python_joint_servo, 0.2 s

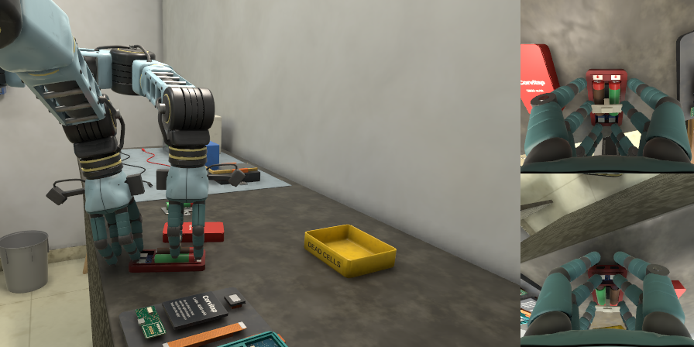R joints 106 1 -116 104 88 -63 8, 379 62 889, 20 2 -98, -8 100 0, 17, tips 19 -17 131, 19 17 131, -19 16 131, -19 -16 131. L joints 90 26 -100 91 -90 80 -20, 481 70 904, 0 0 -100, 8 -100 0, 53, tips 19 35 131, 19 -35 131, -19 -27 132, -19 27 132. Torso joints 692. Base. Camera 561 -544 1178, 6 97 -24, 100 -5 5
right.servo_j([1.845, 0.013, -2.021, 1.811, 1.530, -1.101, 0.143])
right.gripper.move(0.017)
right.move_thumb(0.019, -0.017, 0.131)
right.move_index(0.019, 0.017, 0.131)
right.move_middle(-0.019, 0.016, 0.131)
right.move_ring(-0.019, -0.016, 0.131)
left.servo_j([1.573, 0.453, -1.740, 1.594, -1.573, 1.401, -0.352])
left.gripper.move(0.053)
left.move_thumb(0.019, 0.035, 0.131)
left.move_index(0.019, -0.035, 0.131)
left.move_middle(-0.019, -0.027, 0.132)
left.move_ring(-0.019, 0.027, 0.132)
torso.move(0.692)
base.move(0.000, 0.000, 0.000)

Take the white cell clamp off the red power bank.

right.servo_j([1.834, 0.012, -2.027, 1.800, 1.531, -1.093, 0.134])
right.move_middle(-0.019, 0.021, 0.133)
right.move_ring(-0.019, -0.020, 0.133)
left.servo_j([1.590, 0.454, -1.723, 1.553, -1.549, 1.426, -0.396])
left.gripper.move(0.054)
left.move_index(0.019, -0.036, 0.132)
left.move_middle(-0.019, -0.019, 0.131)
left.move_ring(-0.019, 0.020, 0.131)
